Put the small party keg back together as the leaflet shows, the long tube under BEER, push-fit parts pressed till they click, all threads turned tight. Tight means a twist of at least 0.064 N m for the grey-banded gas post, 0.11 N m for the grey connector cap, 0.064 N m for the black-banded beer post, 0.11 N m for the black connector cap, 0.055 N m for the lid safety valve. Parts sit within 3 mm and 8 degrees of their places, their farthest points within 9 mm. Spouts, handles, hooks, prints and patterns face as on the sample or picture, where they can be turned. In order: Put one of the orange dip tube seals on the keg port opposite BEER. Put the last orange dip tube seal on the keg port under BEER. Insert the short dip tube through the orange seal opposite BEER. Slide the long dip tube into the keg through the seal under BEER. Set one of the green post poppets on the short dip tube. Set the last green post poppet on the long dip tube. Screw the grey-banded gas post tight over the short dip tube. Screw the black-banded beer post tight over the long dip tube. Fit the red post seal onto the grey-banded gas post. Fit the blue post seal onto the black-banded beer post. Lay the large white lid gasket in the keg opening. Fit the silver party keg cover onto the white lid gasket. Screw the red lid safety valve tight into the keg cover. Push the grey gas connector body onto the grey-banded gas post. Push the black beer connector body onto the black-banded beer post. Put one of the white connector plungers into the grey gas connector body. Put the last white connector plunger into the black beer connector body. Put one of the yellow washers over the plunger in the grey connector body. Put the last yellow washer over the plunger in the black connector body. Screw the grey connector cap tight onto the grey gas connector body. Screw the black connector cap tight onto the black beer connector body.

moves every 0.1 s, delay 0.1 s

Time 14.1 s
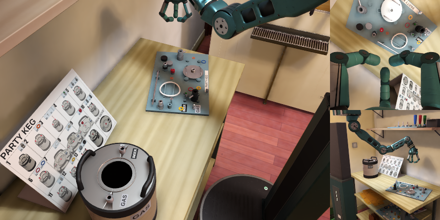C547 R511653521500600499495499400021t500480635i516509635m484509635e551611456

R530514545
R529513540501502501500
R524511532
R518508523501501500500
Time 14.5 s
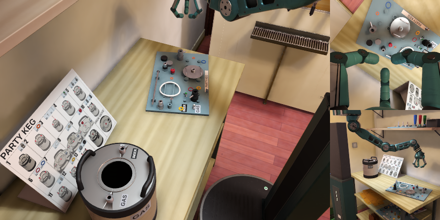C547 R523658539500600499492499400026t500479636i518511636m482511636e556603466

R510504512
R504501505
hold
hold
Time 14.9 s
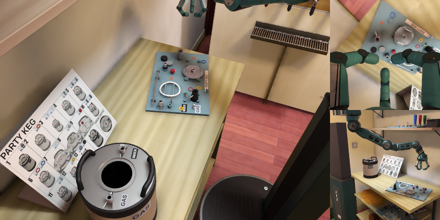C547 R527660544500600499491499400026t500479636i518511636m482511636e556600468

hold
R500503499
R500508499e500509499
R500513500e500516499
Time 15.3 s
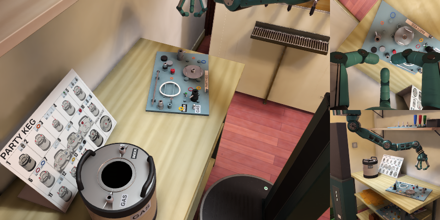C547 R527661544500600500491500400026t500479636i518511636m482511636e557602468

R500518500e500521500
R499522500e500522500
R500527500e500522500
R500527500e500522500
